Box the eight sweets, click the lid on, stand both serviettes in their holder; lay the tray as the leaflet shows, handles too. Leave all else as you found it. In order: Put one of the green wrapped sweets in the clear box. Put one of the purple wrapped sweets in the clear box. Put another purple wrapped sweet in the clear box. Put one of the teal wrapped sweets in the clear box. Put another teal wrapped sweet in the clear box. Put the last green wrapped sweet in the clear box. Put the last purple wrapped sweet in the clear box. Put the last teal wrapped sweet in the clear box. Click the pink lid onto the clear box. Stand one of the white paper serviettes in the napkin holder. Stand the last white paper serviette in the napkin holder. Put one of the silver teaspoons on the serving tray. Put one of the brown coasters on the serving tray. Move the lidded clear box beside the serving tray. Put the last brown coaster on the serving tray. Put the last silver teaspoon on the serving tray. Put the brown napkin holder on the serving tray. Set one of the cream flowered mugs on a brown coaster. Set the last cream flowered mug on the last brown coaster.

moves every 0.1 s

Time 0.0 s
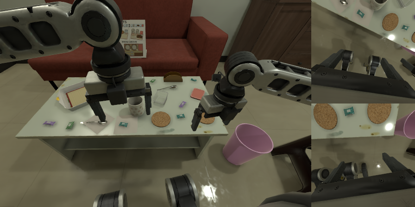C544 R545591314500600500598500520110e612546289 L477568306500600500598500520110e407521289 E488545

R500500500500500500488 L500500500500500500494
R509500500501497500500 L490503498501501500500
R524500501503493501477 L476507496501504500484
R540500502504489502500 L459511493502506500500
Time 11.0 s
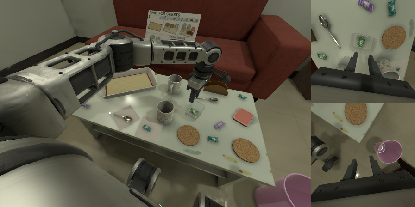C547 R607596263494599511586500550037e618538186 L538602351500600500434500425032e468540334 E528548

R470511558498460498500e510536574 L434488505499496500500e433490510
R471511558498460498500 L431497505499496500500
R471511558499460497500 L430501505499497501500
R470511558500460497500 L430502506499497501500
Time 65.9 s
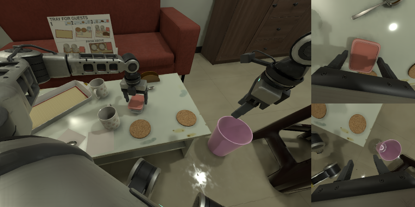C547 R565581316487599511566500575059e606551252 L473618359500600500599500483087e411546325 E528548

L499485500
L497471497501502500492
L486462487505509499500
L473462476508516498489
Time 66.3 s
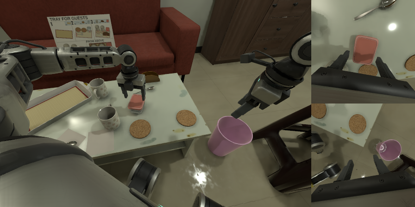C547 R565581316487599511566500575059e606551252 L470607356501600503597500477079e406542322 E528548

L463473467510521496500
L459487462511525495490
L457496459512526494500
L458499458511526493489e459472417
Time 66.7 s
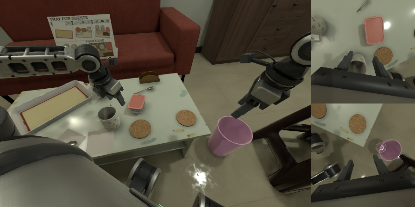C547 R565581316487599511566500575059e606551252 L453599341512598518583500444059e384531297 E528548

L461499460509524492500e472472414
L465499463507522491500e486474418
L467500466507521492490e498476428
L469501470506519493500e503483437
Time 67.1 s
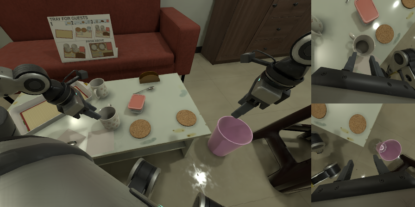C547 R565580316487599511566500575059e606551252 L437599324532592522559499419038e376520261 E528548

L470500472505518493500e506499441
L469505470505519492491e509518443
L468515466504521491500e510526451
L472522468503520491500e508523470
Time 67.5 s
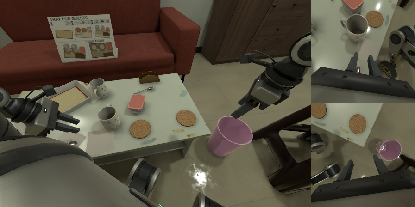C547 R565581316487599511566500575059e606552252 L423602310549585517534500406029e380525237 E528548

L482528479502513494500e501509495
L491526490501507498500e496499510
L497514496e496494511
L499504499500501500497
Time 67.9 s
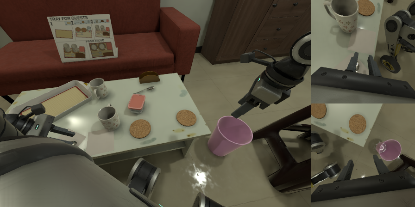C547 R565581316487599511566500575059e606551252 L418611304556582512522500402029e380527237 E528548

hold
hold
hold
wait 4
L501499501
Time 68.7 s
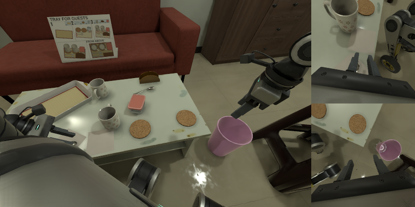C547 R565581316487599511566500575059e606552252 L418611304556582512522500402026e380527237 E528548

hold
L500500500
hold
L501501500
L507512503500499500500e496499513
L515526507500498501500e492501529
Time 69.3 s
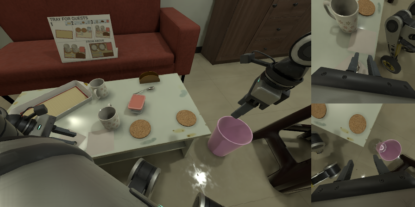C547 R565581316487599511566500575059e606551252 L420613305556582513522500402026e379527239 E528548

L519531507e491505533
L519529506
L514521504501499500500
L508512502
